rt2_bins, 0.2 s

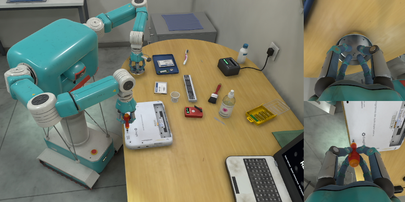R 533 -164 877, 2 0 -100, 95 -30 2, 17, tips 0 -16 121, 14 0 122, 0 14 122, -16 0 122. L 332 292 775, 0 0 -100, 58 -82 0, 22, tips 0 17 123, 18 0 123, 0 -18 123, -18 0 123. Base. Camera 921 -764 1674, -30 65 -69, 90 44 3

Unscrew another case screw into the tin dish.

0 127 129 128 128 127 217 251 128 128 128 128 128 128 128 129 130 128 128 128 128 128 128 128 128 128 211 128 128 128 128 128 128 128 128 128 128 128 128 128 128 128
